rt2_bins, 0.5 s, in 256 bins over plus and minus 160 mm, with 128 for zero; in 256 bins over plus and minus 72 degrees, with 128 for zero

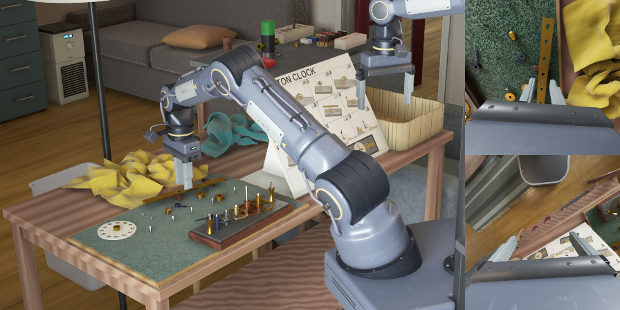R 443 -42 1048, 0 0 -100, 0 100 0, 110. L 600 424 848, -1 0 -100, 95 30 -1, 30. Base. Camera -1151 777 1632, 89 -25 -37, -28 -96 -4

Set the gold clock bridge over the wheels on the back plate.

0 128 128 128 128 128 128 0 128 128 116 128 128 128 186 128 128 128
